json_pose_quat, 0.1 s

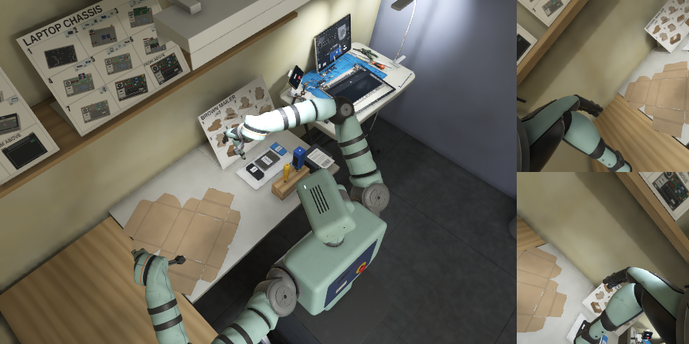R 482 4 518, 0 0 -100, 100 0 0, 81, tips 13 -10 103, 18 89 104, 3 90 105. L 319 463 494, 0 0 -100, -100 0 0, 81, tips 13 10 103, 18 -89 104, 3 -90 105. Base. Camera -226 543 1597, 43 -40 -81, -67 -74 1
{"right": {"position": [0.482, 0.004, 0.518], "rotation": [0.001, -0.707, -0.707, 0.002], "gripper": 0.081, "thumb": [0.013, -0.010, 0.103], "index": [0.018, 0.089, 0.104], "middle": [0.003, 0.090, 0.105]}, "left": {"position": [0.319, 0.463, 0.494], "rotation": [0.001, 0.706, -0.708, -0.001], "gripper": 0.081, "thumb": [0.013, 0.010, 0.103], "index": [0.018, -0.089, 0.104], "middle": [0.003, -0.090, 0.105]}, "base": [0.000, 0.000, 0.000]}

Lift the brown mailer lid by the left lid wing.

{"right": {"position": [0.481, 0.003, 0.519], "rotation": [0.001, -0.707, -0.707, 0.001]}, "left": {"position": [0.318, 0.462, 0.494], "rotation": [0.001, 0.706, -0.708, -0.002]}, "base": [0.009, 0.042, 0.003]}
